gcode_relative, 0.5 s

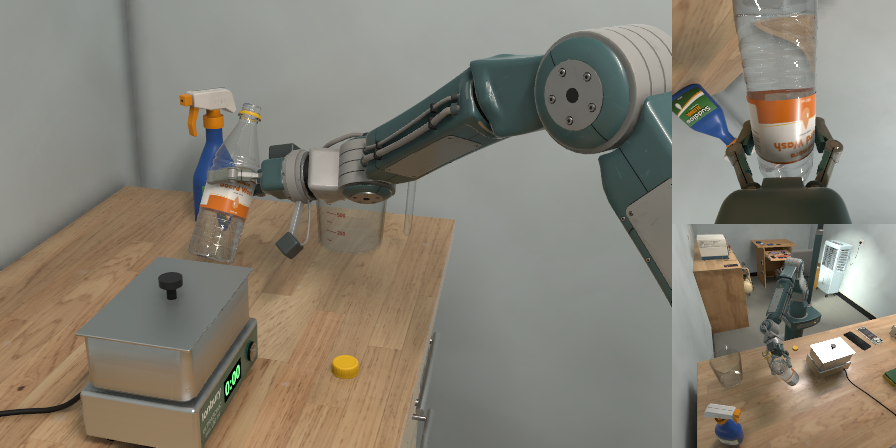R 606 -462 1059, 96 -19 -22, 28 79 54, 57. Camera 346 460 1403, 11 -92 -39, -99 -13 2

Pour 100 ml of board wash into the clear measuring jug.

G91 G1 X-43.3 Y-31.3 Z12.2 A17.4 B-6.1 C-5.3 S49.5
